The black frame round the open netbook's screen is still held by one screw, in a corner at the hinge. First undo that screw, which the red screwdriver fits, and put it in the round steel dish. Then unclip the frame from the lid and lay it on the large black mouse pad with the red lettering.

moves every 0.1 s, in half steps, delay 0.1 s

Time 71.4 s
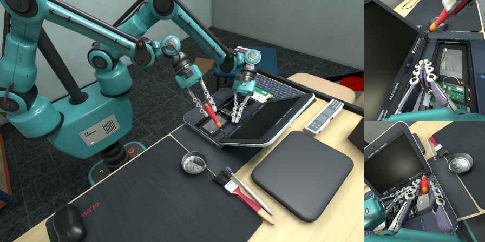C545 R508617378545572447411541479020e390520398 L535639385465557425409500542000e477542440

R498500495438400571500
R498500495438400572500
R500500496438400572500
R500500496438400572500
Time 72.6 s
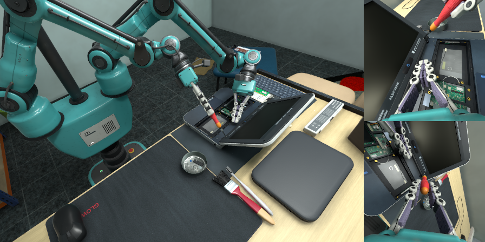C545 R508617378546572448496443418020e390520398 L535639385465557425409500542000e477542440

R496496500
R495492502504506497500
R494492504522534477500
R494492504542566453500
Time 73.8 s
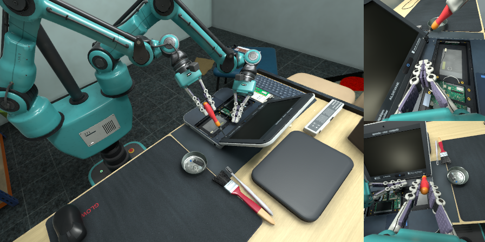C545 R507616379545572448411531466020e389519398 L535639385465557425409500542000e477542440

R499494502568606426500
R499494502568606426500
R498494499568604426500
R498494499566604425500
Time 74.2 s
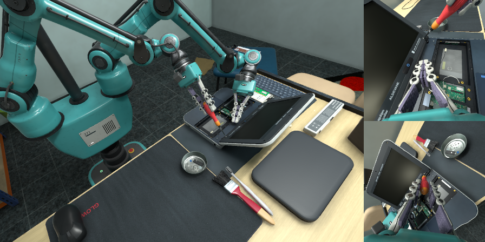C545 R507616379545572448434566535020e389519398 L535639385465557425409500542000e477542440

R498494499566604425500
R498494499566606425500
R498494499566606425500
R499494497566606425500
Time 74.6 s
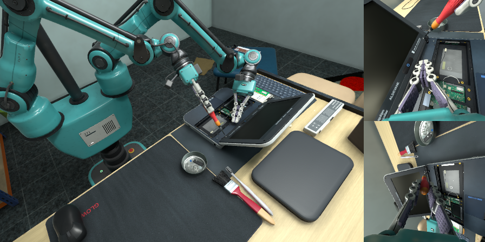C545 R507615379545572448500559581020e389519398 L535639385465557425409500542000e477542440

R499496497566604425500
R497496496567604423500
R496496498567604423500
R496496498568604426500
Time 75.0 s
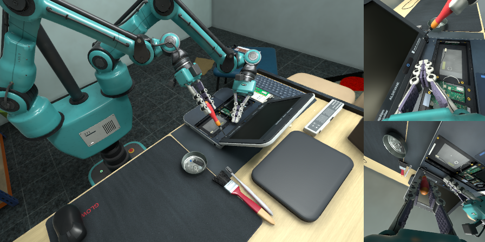C545 R507615379545572448559520578020e389519398 L535639385465557425409500542000e477542440

R496496498568604426500
R496496498564600428500
R496496498546572449500
R496496498524540472500
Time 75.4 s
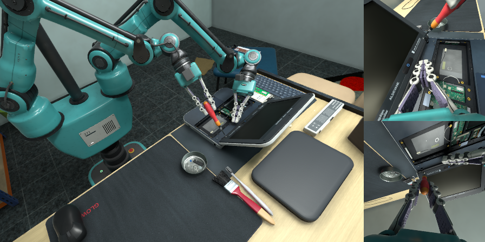C545 R507615378545572448589459520020e388519398 L535639385465557425409500542000e477542440

hold
hold
hold
hold
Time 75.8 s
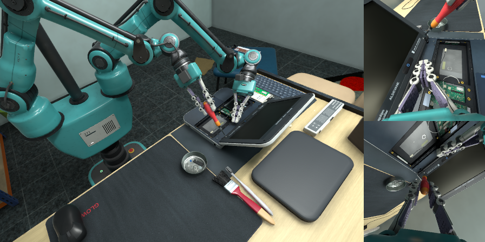C545 R507615378545572448585447499020e388519398 L535639385465557425409500542000e477542440

R503504499
R506510496
R508510497496492505500
R505504498491486509500
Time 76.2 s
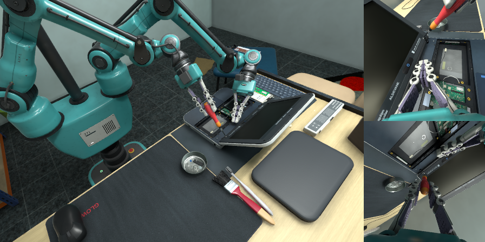C545 R508616378545572448585447500020e389519398 L535639385465557425409500542000e477542440

R503500499487480514500
R504498497486476516500
R501498494486476516500
R499500493484472519500
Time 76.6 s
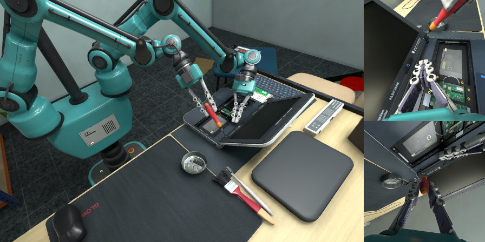C545 R508616378545572447588454512020e390520398 L535639385465557425409500542000e477542440

R497502496470452532500
R496504498455428550500
R499504502442412563500
R501504503438404571500
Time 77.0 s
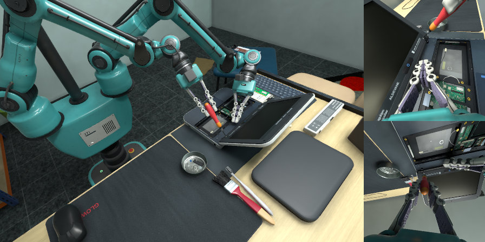C545 R508616378546572448586477545020e390520398 L535639385465557425409500542000e477542440

R504502502438402572500
R504500500438402572500
R504498497438402572500
R502498496438400572500
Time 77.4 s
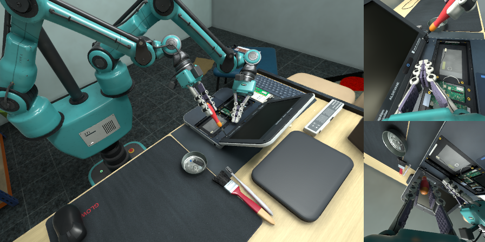C545 R508617379545572448548530583020e390520398 L535639385465557425409500542000e477542440

R498498495437400570500
R495500496437400570500
R495502497437400570500
R495504497436400572500
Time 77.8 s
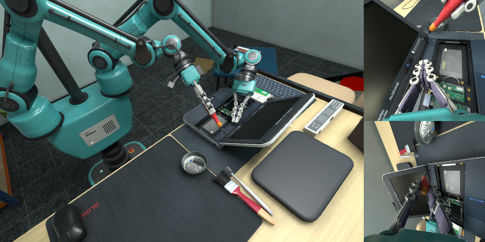C545 R508617378545572448480565573020e390520398 L535639385465557425409500542000e477542440

R496502500436400572500
R498502499436402572500
R498500499436402572500
R499500497438400572500
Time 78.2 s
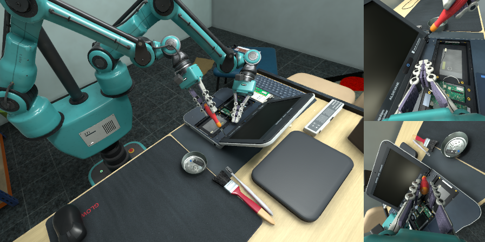C545 R508617379545572447425562520020e390520398 L535639385465557425409500542000e477542440

R497500496438400571500
R497500496438400571500
R497500496438402572500
R497500496438402572500
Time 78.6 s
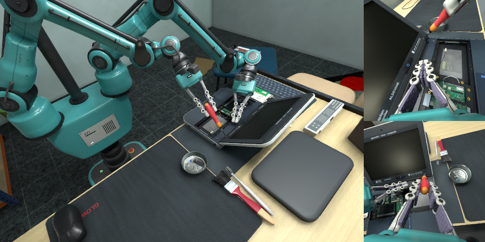C545 R508617378546572448414523455020e390520398 L535639385465557425409500542000e477542440

R498498495438402572500
R496498494436402572500
R498498495436402572500
R498498495440406567500
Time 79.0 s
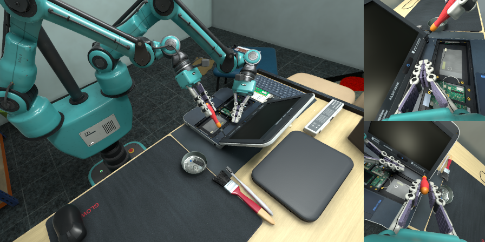C545 R508617378546572448453470417020e390520398 L535639385465557425409500542000e477542440

R498498495456432548500
hold
hold
R500498496496496503500
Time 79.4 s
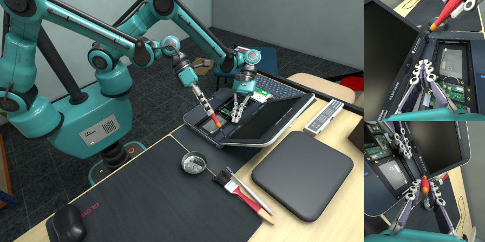C545 R508617378545573448495444417020e390520398 L535639385465557425409500542000e477542440

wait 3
R499498497
hold
R499496497
hold
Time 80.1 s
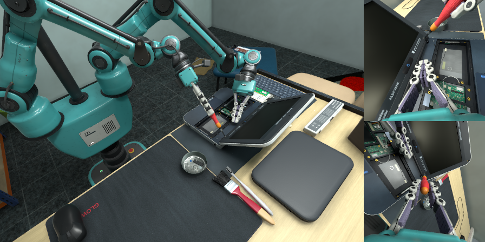C545 R508617378545573449497444417020e390520397 L535639385465557425409500542000e477542440

hold
R498496499
hold
R498496499
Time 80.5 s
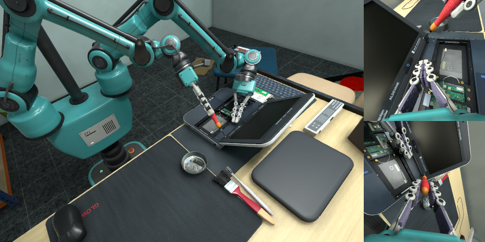C545 R508617378545573448497444418020e390520397 L535639385465557425409500542000e477542440

hold
hold
hold
R497498501
R496498503
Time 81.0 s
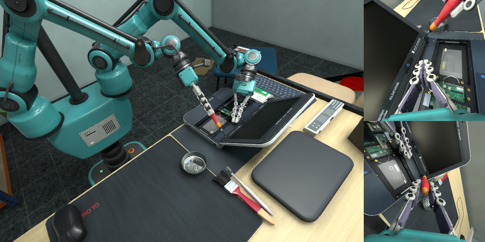C545 R508617378545573448496443418020e390520398 L535639385465557425409500542000e477542440

hold
hold
hold
R497496501
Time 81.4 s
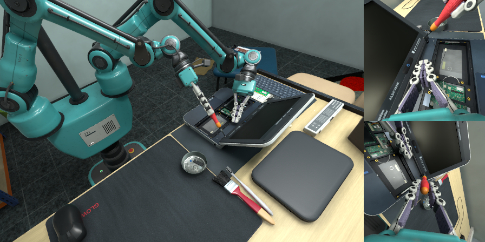C545 R508617378545572448496443418020e390520398 L535639385465557425409500542000e477542440

hold
hold
hold
R497498501
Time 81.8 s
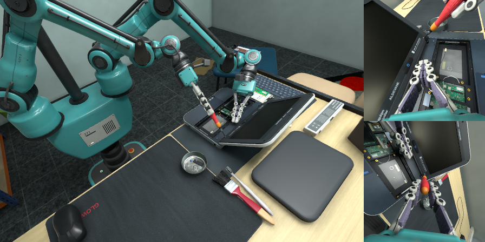C545 R508617378545572448496443418020e390520398 L535639385465557425409500542000e477542440

hold
R495498502
hold
hold
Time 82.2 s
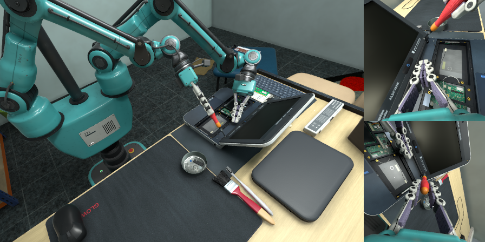C545 R508617378545572448496443418020e390520398 L535639385465557425409500542000e477542440

hold
hold
R498498499
hold
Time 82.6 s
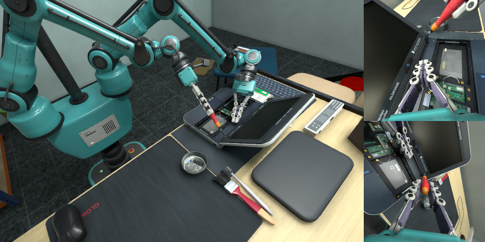C545 R507617379545572448496443418020e389520398 L535639385465557425409500542000e477542440

R497498501
hold
hold
hold
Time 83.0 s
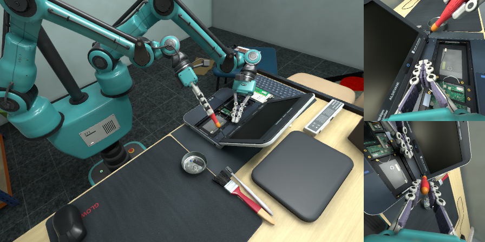C545 R507617379545572448496443418020e389520398 L535639385465557425409500542000e477542440

L495492497500502496508
L492482494495508491510
L484468486484524477505
L477456478474538461500
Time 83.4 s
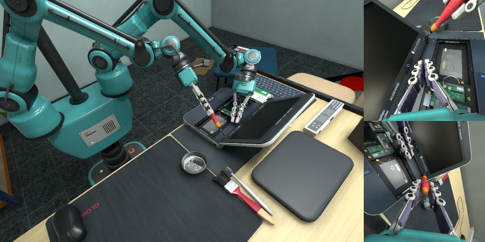C545 R507617379545572448496443418020e389520398 L535639384465557425410502543014e476541440

L469454468462554445500
L463460461453562436506
L463472456453562436500
L464482454455554444500
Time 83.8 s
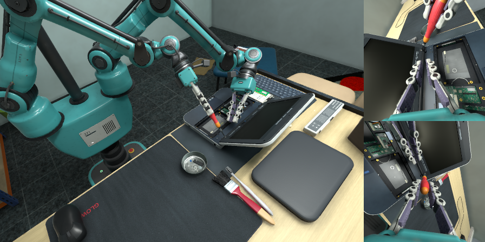C545 R507617379545572448496443418020e389520398 L530632380460553425429534562011e474539438

L466494455468538461500
L468504459481522475500
L475508468490510489500
L482508476
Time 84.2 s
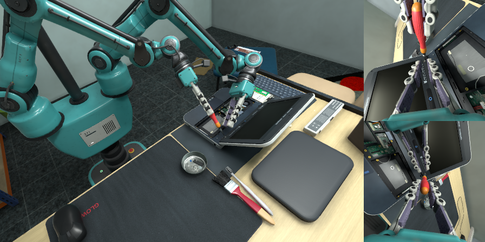C545 R507617379545572448496443418020e389520398 L525631372454548425458562566017e474539434

L490504489498502499500
hold
hold
hold
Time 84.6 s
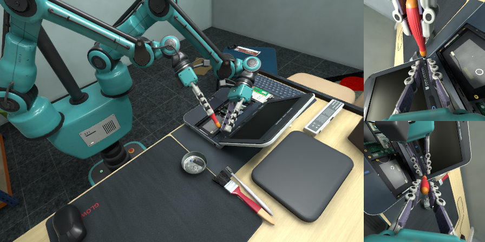C545 R507617379545572448496443418020e389520398 L523633370454548425461564566017e474540433

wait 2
L496496498
L495498496
L493500492
L492502489
L491504487
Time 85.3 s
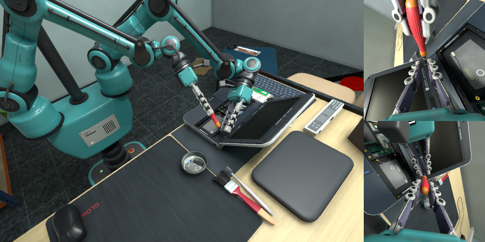C545 R507617379545572448496443418020e389520398 L523633369453548425461564566017e474540432

L489504486
L490502489
L493500492
hold
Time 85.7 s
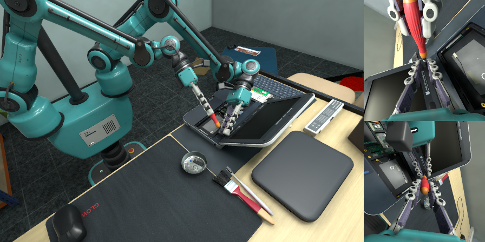C545 R507617379545572448496443418020e389520398 L521634367453548425461564566017e474540431

R498496499 L497496496
L499494497
R498494499 L499492497
R498494499 L499492497
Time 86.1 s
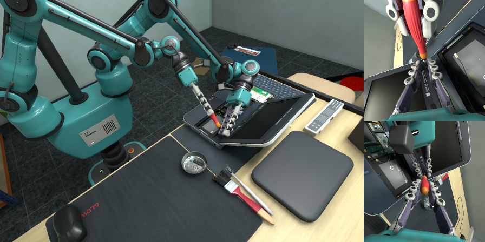C545 R507617378545572448496443418020e389520398 L521634366453548425461564566017e474540431

R498494499 L499492497
R498494499
L501494498
R498496499
